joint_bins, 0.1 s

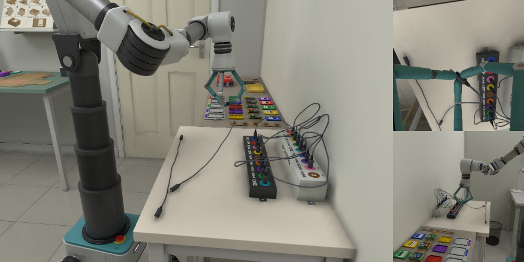R joints 51 6 -80 98 47 -102 114, 470 120 117, 8 -5 -100, 87 -49 9, 9, tips 0 -11 165, 10 5 166, -9 4 166. Torso joints 514. Base. Camera 610 -817 426, -23 90 -38, 97 25 0

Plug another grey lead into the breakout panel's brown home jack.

130 124 125 124 126 130 123 0 128 128 128 128 128 128 128 128 128 128 128 128 128
